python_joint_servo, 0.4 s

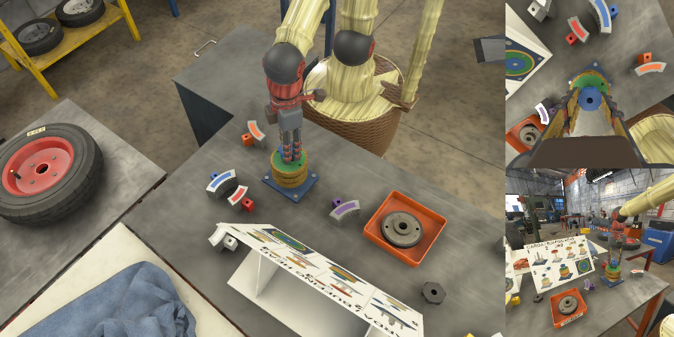R joints -9 -8 23 100 0 64 44, 489 75 149, 1 -1 -100, -57 -82 0, 42. Torso joints 32. Camera 961 457 935, -38 -44 -81, -62 77 -12
arm.servo_j([-0.163, -0.142, 0.405, 1.753, -0.007, 1.110, 0.773])
arm.gripper.move(0.042)
torso.move(0.032)

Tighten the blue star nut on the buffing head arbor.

arm.servo_j([-0.159, -0.142, 0.406, 1.755, 0.001, 1.109, 1.654])
arm.gripper.move(0.034)
